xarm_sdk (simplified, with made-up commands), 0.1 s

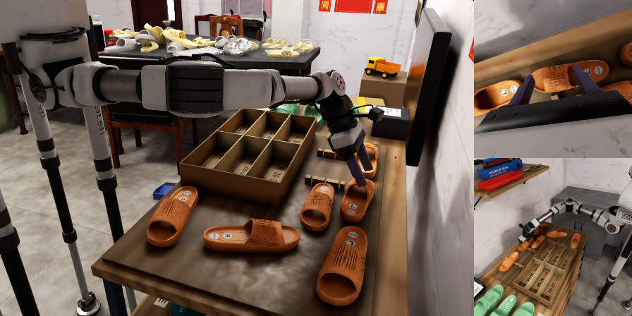R 828 340 76, 50 2 -86, 7 -100 2, 76. Base. Camera 960 -475 513, -46 76 -46, 86 51 0
arm.set_servo_cartesian([827.8, 339.9, 75.7, 178.8, -30.2, 4.5])
arm.set_gripper_position(584)
base.move(0.0, 0.0, 0.0)

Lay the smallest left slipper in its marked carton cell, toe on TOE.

arm.set_servo_cartesian([827.8, 339.9, 54.7, 178.9, -30.3, 4.5])
base.move(0.0, -0.1, 0.0)
